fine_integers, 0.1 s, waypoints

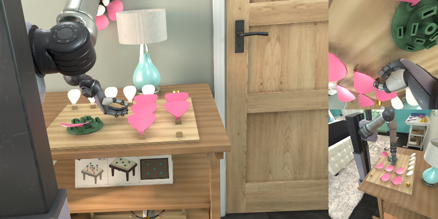R 404 -240 861, 1 -97 -24, 32 23 -92, 18, tips 13 24 105, 17 55 105, 3 55 105, -11 55 102. Base. Camera -649 -340 1237, 94 -3 -35, -6 -100 -7
40379,-24013,86068,3672,22908,-17940,1794,1294,2403,10486,1733,5455,10521,303,5458,10503,-1054,5491,10220,0,0,0

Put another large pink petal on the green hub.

40415,-24027,86065,3682,22884,-17912,1775,1304,2343,10482,1828,5418,10522,308,5370,10558,-1052,5522,10225,-1,16,5
